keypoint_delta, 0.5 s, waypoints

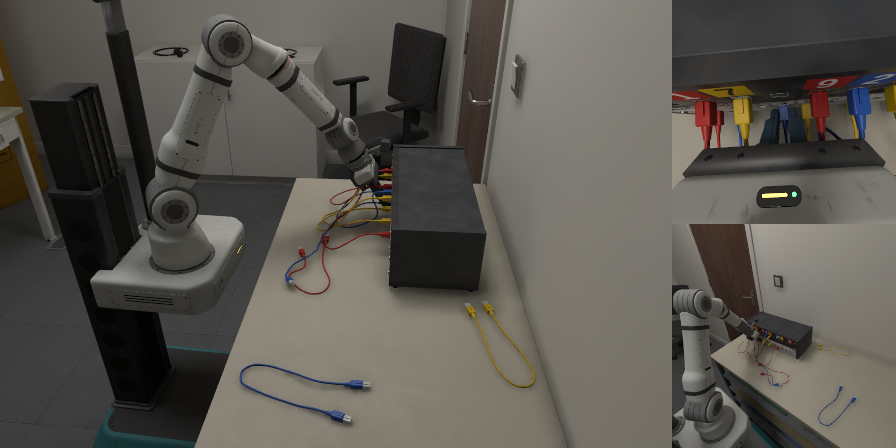R 125 690 1293, 52 85 -6, -10 0 -99, 12. Base. Camera 745, -1 51 86, 100 1 0

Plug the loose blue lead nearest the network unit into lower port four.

R499502500503499511501498489
